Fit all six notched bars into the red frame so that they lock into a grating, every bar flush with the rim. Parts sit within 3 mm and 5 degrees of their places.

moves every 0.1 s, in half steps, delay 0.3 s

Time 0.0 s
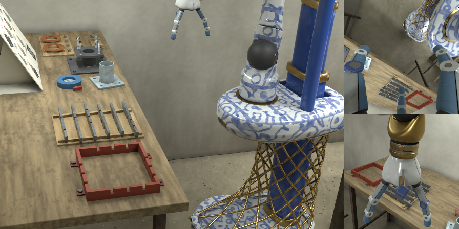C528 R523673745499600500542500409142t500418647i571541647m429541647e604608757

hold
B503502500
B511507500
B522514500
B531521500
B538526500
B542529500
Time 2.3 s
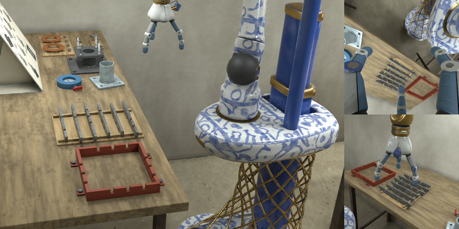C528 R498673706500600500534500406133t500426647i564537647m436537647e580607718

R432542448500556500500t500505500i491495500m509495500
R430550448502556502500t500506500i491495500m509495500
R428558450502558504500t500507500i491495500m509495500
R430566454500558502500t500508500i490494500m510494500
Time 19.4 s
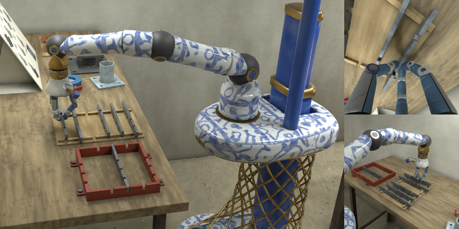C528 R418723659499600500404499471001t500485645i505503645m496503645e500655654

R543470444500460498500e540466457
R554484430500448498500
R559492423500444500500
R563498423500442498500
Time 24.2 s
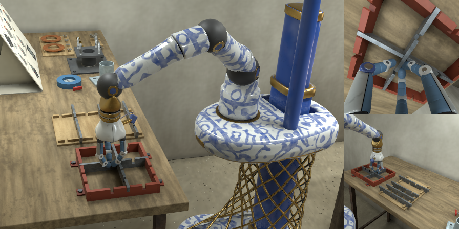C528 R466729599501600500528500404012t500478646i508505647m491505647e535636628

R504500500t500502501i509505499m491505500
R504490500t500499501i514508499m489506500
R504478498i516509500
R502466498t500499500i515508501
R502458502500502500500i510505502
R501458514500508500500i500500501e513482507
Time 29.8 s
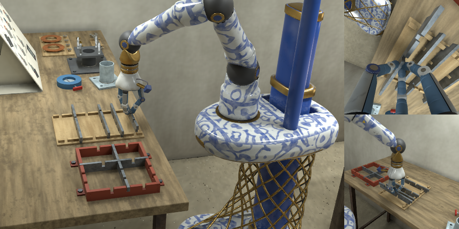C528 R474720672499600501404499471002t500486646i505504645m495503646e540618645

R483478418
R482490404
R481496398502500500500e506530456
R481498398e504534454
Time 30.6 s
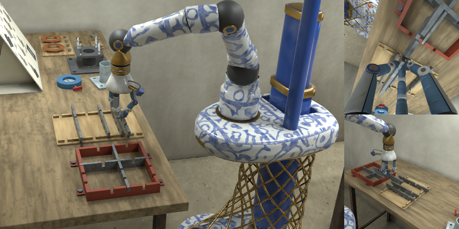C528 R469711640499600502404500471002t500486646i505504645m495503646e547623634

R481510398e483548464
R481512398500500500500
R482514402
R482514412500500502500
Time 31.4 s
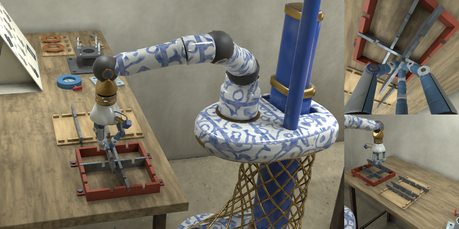C528 R462715597498600504404500471002t500486646i505504645m495503646e540642621

hold
hold
hold
hold
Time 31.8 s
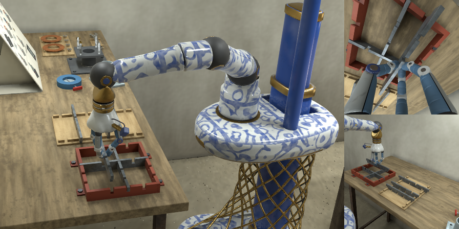C528 R461717592498600504404499472002t500486646i505504645m495503646e537646620

R500494502
hold
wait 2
R500510504502500498500
R499522506
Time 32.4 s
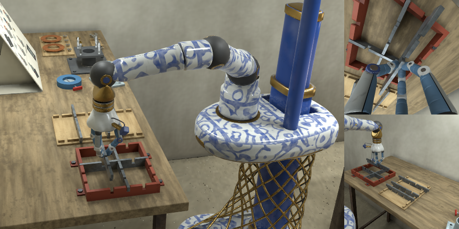C528 R461716592498600503404499472002t500486646i505504645m495503646e537646620

R500526504502500498500
R502524502
R500524500
R500522500
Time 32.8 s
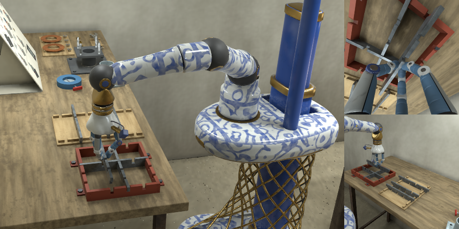C528 R461720593499600504404500472002t500486646i505504645m495503646e537647619

R500514498
R502508496
R502506498
R502510500e503508494
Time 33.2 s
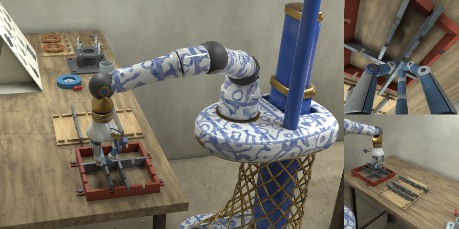C528 R461725593499600505404501472002t500486646i505504645m495503646e536649619

R500512502e501510494
R500512502e498508496
R500506502
hold
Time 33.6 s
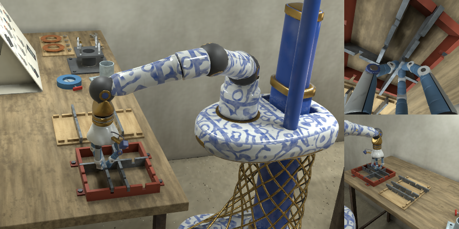C528 R461728592499600505404501471002t500486646i505504645m495503646e536650618

hold
R500498502t500510494i485490489m516490488
Rt500488498i504501501m496502501
Rt500491497
Rt500490496m497502501
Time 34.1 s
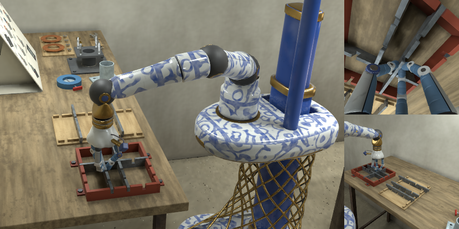C528 R461729592499600505404501471002t500486646i505504645m495503646e536651617

Rt500495500m496501501
Rt500499503m494501502
Rt500502504i499500501m492501503
Rt500503502m491501504
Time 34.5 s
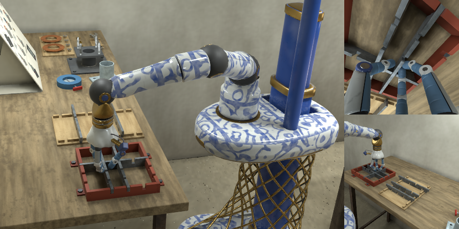C528 R461729592499600505404500471013t500475642i509505646m494505646e536651617

Rm489501504
Ri499499500m489500504
Ri500499499m489500503
Ri500498498m489499503
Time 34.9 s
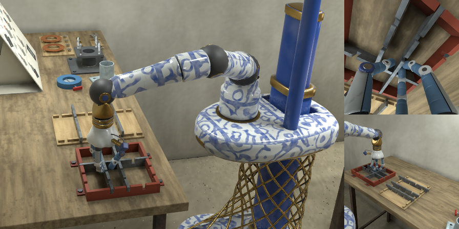C528 R461729592499600505404500471013t500476646i508505647m492505647e536651617

R500500504m492501502
R498490504i501500500m497500501
R498476504t500499500i500501501m500501500
R498462502t500498500i501501501m500501500
R498454502t500495500i505503500m496504499
R499456514i511506500m490506500
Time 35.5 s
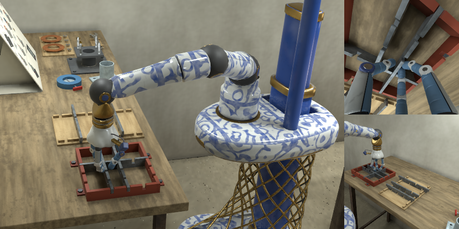C528 R461728592499600505404501471013t500476646i508505646m490505647e536651617

R498462528t500498501m491505500
R497472552t500501501m494503500
R493482576498500500500t500503501e509468517
R492492594t500504500e504468518
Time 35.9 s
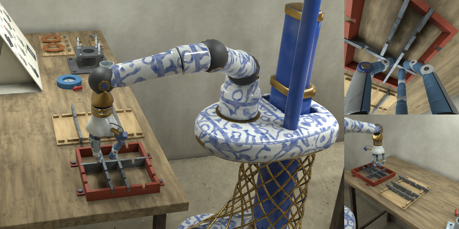C528 R460719594499600505404500472023t500472646i513508647m487508647e536647620

R491496602t500504500e500468522
R491498608500500500500e494468528
R491500608498500500500e489472529
R491504608
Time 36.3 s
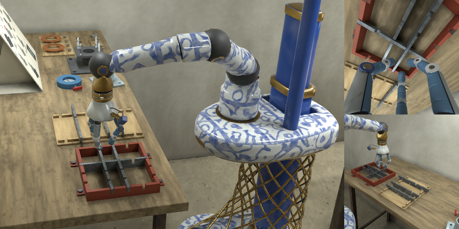C528 R459715608499600503404500471031t500475647i519512647m481511647e538640623

R491506608500500500500
R491510608500500500500
R491512604498500500500e473490532
R491514598e471496528
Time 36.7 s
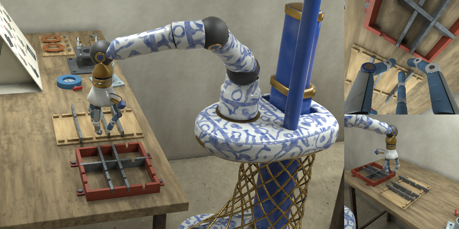C528 R456716631499600502404500471029t500477647i519512647m481511647e536634630

R493512586
R495508562
R497506540500500500500
R498502518
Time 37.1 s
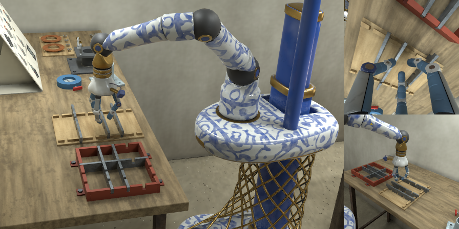C528 R454718654499600500404499471029t500477647i519512647m481511647e530631637

R499500506
hold
hold
hold
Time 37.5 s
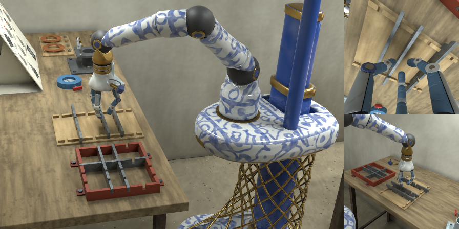C528 R453720663499600500404499471029t500477647i519512647m481511647e526630641

hold
R498500498
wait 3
R502514500
R502528500
R500534502
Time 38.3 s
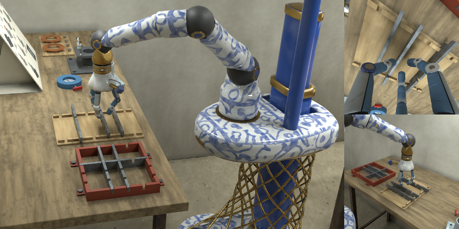C528 R453720663499600500404499471029t500477647i519512647m481511647e526630640

R500530502
R500518500
hold
hold
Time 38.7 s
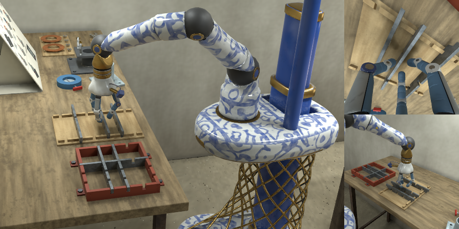C528 R453725663499600500404499471029t500477647i519512647m481511647e525632640

hold
Rt500505500i495497500m505497500
hold
Rt500505500i495497500m505497500
Rt500505500i495497500m505497500
Rt500505500i495497500m505497500
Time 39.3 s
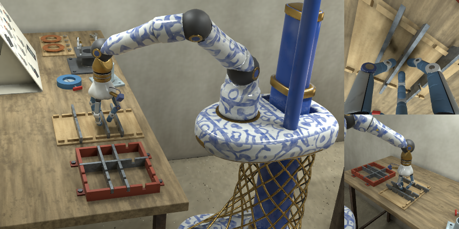C528 R453727663499600500404499471027t500478647i519511647m482511647e524632640

Rt500500499i495497500m505497500
Ri494496499m505497499
Ri494496499m501499499
Ri495496499
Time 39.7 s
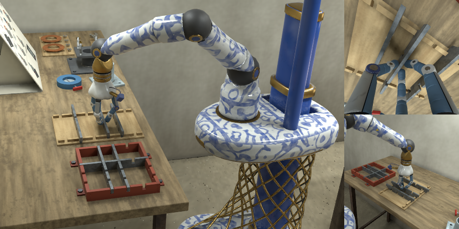C528 R453727663499600500404499471013t500485647i512508647m488507647e524632640

Rt500505498i494496496m506496496
Rt500516493i481489486m520488487
Rt500525485i472483473m530483475
R502494500t500527482i469482469m531482471
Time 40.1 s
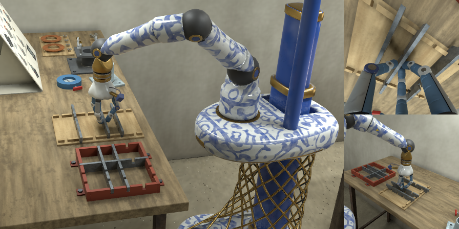C528 R453727663499600500404499471008t500482646i507504647m491505646e524632640

R502484500t500527483
R500470500i470482470e508492499
R500456502t500526484e512488501
R503444494500504500500e518484502
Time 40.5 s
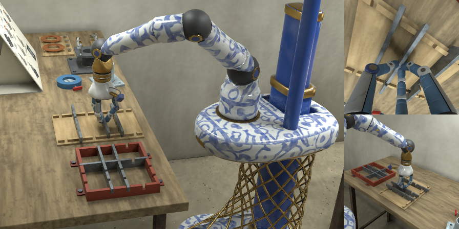C528 R453727663499600500404499471002t500485645i505503645m495503644e524632640

R504440480500512500500
R508448457500522500500
R514464433500534500500
R518478413500546500500
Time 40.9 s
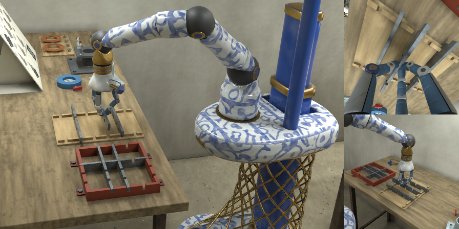C528 R453719663499600500404499472002t500485645i504503645m495503644e527630640

R523490400500554498500e537522449
R524496392500558498500e535530447
R524498390500560500500e534530451
R524498390498560500500e532530457
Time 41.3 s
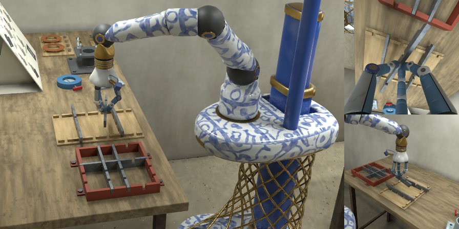C528 R456710649499600500400499496002t500485645i504503645m495503644e534629635

R524498392498558500500e530532460
R522500391498560500500
R524506392498560500500
R524510392498558500500
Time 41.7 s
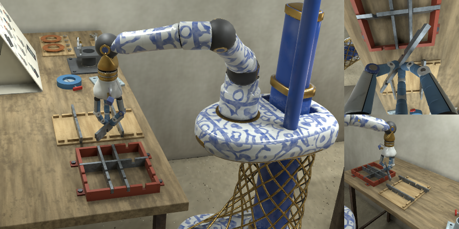C528 R461710626500600501408500538002t500485645i504503645m495503644e542635625

R524512392498558500500e513544469
R521514395500556502500
R518516405500552502500
R517512425498542500500
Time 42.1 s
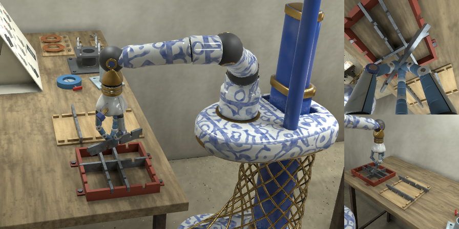C528 R467712603500600500433500574002t500485645i504503645m495503644e546643617

R511506449496530500500
R504502472498516500500
R501500488498506500500
hold
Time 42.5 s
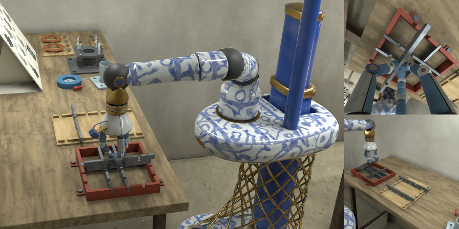C528 R472715583500600501464499593002t500485645i504503645m495503644e547652612

R500496502
hold
R500502502500500500500
R500510500
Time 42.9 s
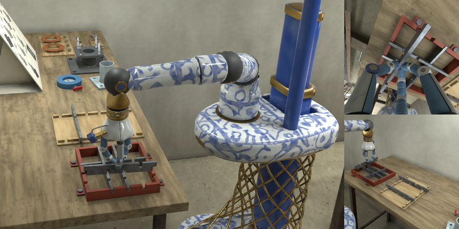C528 R472716579500600500471500596002t500485645i504503645m495503644e547653612

R500518500502500500500
R500524500
R500524502
R500524502e505516492
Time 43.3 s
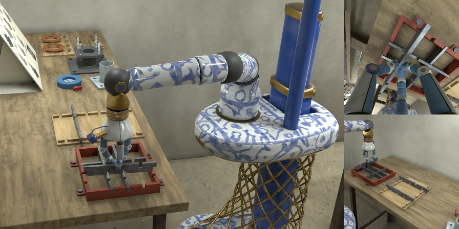C528 R472717579499600500471500596002t500485645i504503645m495503644e547653612

R502518502
R504510500
R504508502
R502512502
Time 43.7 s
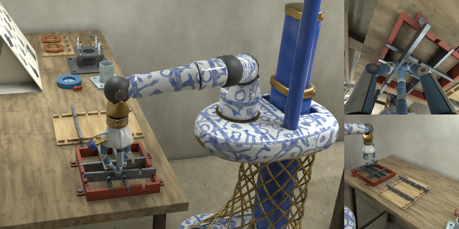C528 R472723579499600500471499596002t500485645i504503645m495503644e547656611

R498514500
R496514500
R498510500
hold
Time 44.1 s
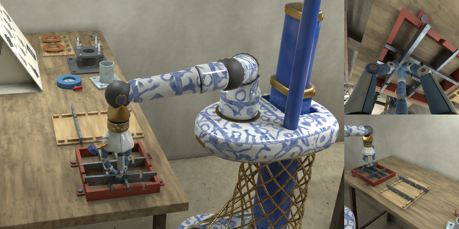C528 R473726579499600500471499596002t500485645i504503645m495503644e548658610

hold
hold
R500498500t500492499i504502501m497502502
Rt500488499i504502502
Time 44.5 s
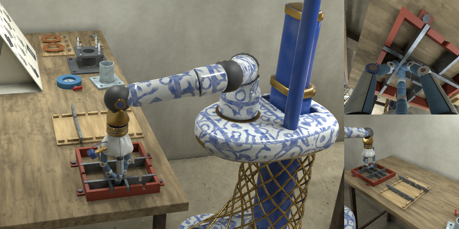C528 R472728579499600501471499596002t500485645i504503645m495503644e547659609

Rt500489497m497502502
R500500500t500491500i502501501
Rt500500502i503501501
Rt500503503i504501501m498500502
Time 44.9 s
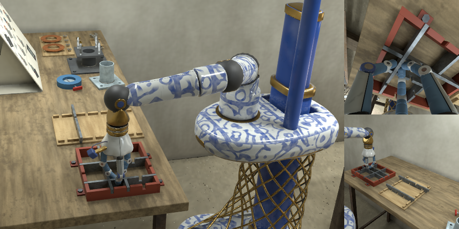C528 R472728579499600500471499596010t500477644i507504646m493505646e547659610

Rt500505501i506501501m497500502
Rt500503500i507501501m496500502
Ri507501502m495501502
Ri507500503m494501502
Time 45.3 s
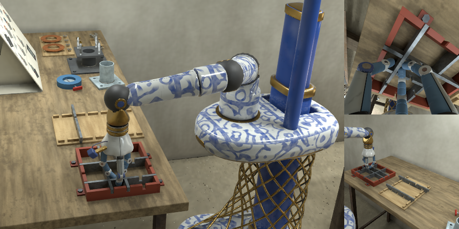C528 R472728579499600500471499596012t500475646i507505646m493505647e547659610

Ri508500504m493501501
Ri507500504m492501501
R500500500i505500503m494501501
R500492502i502500500m499500501
R500480502t500499500i500500499m501500501
R500466502t500498500i501501498m501501500
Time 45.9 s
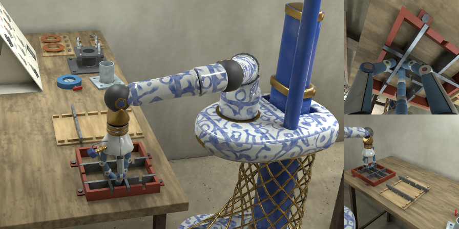C528 R472728579499600500471499596012t500477645i508505647m491505646e547659610

R498460504500502500500t500495501i509506500m493505500
R493462511500506500500t500496501m490506500
R488466525500514500500t500499501i508505501
R480474546500526500500t500502500e493490507
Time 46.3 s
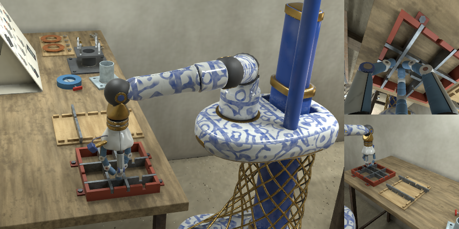C528 R472723579499600500471499596015t500476646i510505646m491505647e547657610

R470484566500536500500t500503500e489492509
R463494581500544500500t500504500e481494510
R458498591500550500500e475494512
R458500595500552500500e471496513
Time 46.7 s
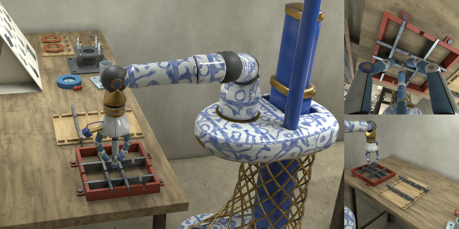C528 R469716586499600500485500599030t500474646i519511647m481511647e546653612

R456498594500552500500e465500515
R456498592500550500500e462504517
R458500595500550500500e458504520
R458500593500552500500e458506522
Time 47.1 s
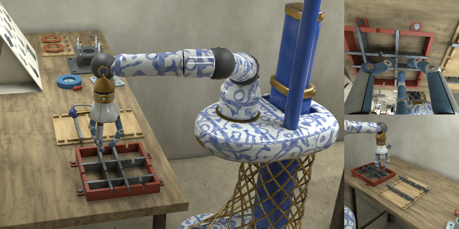C528 R459716605499600500522500598028t500478646i519511647m481511647e541652615

R458500593500552500500
R456504594502552500500
R456506594502550502500
R458510593500550502500e449518532
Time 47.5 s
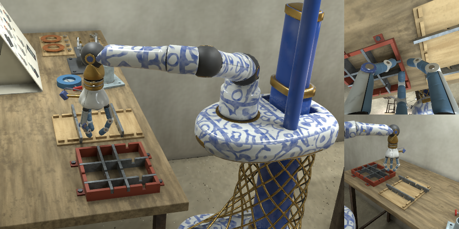C528 R450716625500600499557501582028t500478646i519511647m481511647e532652619

R458514591500550502500
R460514585502548500500
R465512573500540500500
R475510554500530502500
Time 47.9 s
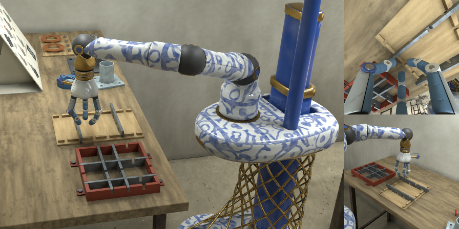C528 R440718645499600500584501555028t500478646i519511647m481511647e521654626

R485506537500520502500
R492502517
hold
hold
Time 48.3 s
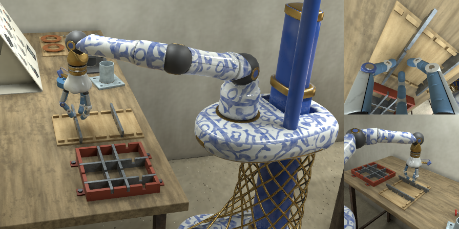C528 R433720659499600500595501531028t500478646i519511647m481511647e511657634

hold
R502512498500500498500
R502526498e496518496
R500534500e497522494
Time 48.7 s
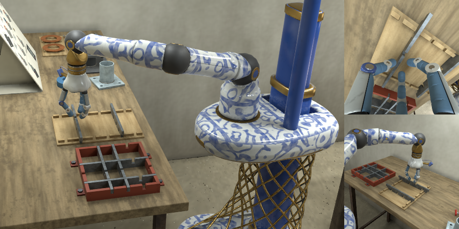C528 R432721661499600500596501529028t500478646i519511647m481511647e510658635

R500530500
R500516500
R502506500
hold
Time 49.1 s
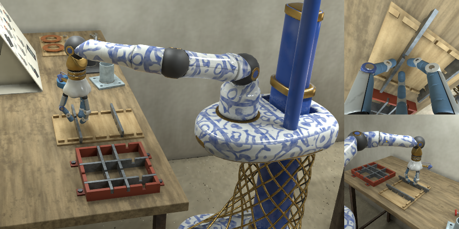C528 R433726660500600500596500529028t500478646i519511647m481511647e510661634

hold
Rt500502500i497498500m503498500
Rt500505500i495497500m505497500
Ri495497500
Rt500505500i495497499m505497499
